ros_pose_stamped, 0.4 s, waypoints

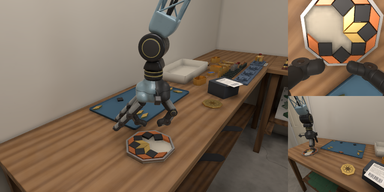R 676 123 60, 3 2 -100, 94 35 3, 35, tips 0 -30 158, 30 123 158, 0 28 160, -30 122 159. Camera 515 715 445, 28 -87 -41, -96 -30 -2
pose: {position: {x: 0.6757, y: 0.1228, z: 0.0596}, orientation: {x: 0.570, y: 0.822, z: 0.014, w: 0.007}}
gripper: {position: 0.0348}
thumb: {thumb_x: 0.0000, thumb_y: -0.0304, thumb_z: 0.1579}
index: {index_x: 0.0303, index_y: 0.1233, index_z: 0.1584}
middle: {middle_x: 0.0000, middle_y: 0.0277, middle_z: 0.1597}
ring: {ring_x: -0.0303, ring_y: 0.1221, ring_z: 0.1594}

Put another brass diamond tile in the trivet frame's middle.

pose: {position: {x: 0.6826, y: -0.0312, z: 0.0593}, orientation: {x: 0.612, y: 0.791, z: 0.010, w: 0.008}}
gripper: {position: 0.0351}
thumb: {thumb_x: 0.0000, thumb_y: -0.0308, thumb_z: 0.1582}
index: {index_x: 0.0303, index_y: 0.1255, index_z: 0.1568}
middle: {middle_x: 0.0000, middle_y: 0.0280, middle_z: 0.1596}
ring: {ring_x: -0.0303, ring_y: 0.1244, ring_z: 0.1568}
